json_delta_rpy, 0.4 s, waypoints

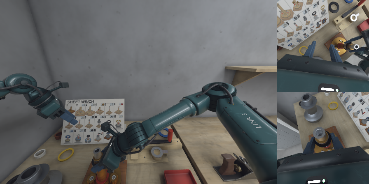R 403 42 169, 31 64 -71, 91 -42 1, 51. L 544 149 286, 21 -45 -87, -90 -44 1, 46. Base. Head -18 19. Camera 118 -28 541, 90 -28 -33, -30 -95 0

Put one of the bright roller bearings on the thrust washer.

{"right": {"position": {"x": 0.1, "y": 0.2, "z": -54.5}, "rotation": {"roll": 0.7, "pitch": 0.3, "yaw": 0.0}, "grip": 0.37}, "left": {"position": {"x": 0.3, "y": 0.1, "z": -0.2}}, "base": {"forward": -0.6, "left": 0.1, "turn_left": 0.0}}
